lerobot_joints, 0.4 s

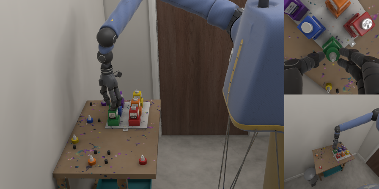R joints 113 30 -125 109 -63 12 33, 729 -148 124, -1 0 -100, -68 73 0, 32, tips 0 -28 176, 15 27 177, -15 26 177. Torso joints 724. Base. Camera 412 1325 946, 9 -88 -46, -100 -7 -6
{"j1.pos": 113.3, "j2.pos": 29.7, "j3.pos": -124.6, "j4.pos": 109.1, "j5.pos": -62.8, "j6.pos": 11.9, "j7.pos": 33.3, "grip.pos": 21, "thumb_x.pos": 0.0, "thumb_y.pos": -28.2, "thumb_z.pos": 176.2, "index_x.pos": 15.2, "index_y.pos": 27.3, "index_z.pos": 177.5, "middle_x.pos": -15.2, "middle_y.pos": 26.1, "middle_z.pos": 177.2, "t1.pos": 723.7, "forward.pos": 0.0, "left.pos": 0.0, "turn_left.pos": 0.0}

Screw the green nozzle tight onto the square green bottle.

{"j1.pos": 116.5, "j2.pos": 27.6, "j3.pos": -129.2, "j4.pos": 109.6, "j5.pos": -58.3, "j6.pos": 13.3, "j7.pos": -11.5, "grip.pos": 21, "thumb_x.pos": 0.0, "thumb_y.pos": -27.9, "thumb_z.pos": 175.8, "index_x.pos": 15.2, "index_y.pos": 26.7, "index_z.pos": 177.3, "middle_x.pos": -15.2, "middle_y.pos": 25.4, "middle_z.pos": 177.0, "t1.pos": 722.2, "forward.pos": 0.0, "left.pos": 0.0, "turn_left.pos": 0.0}
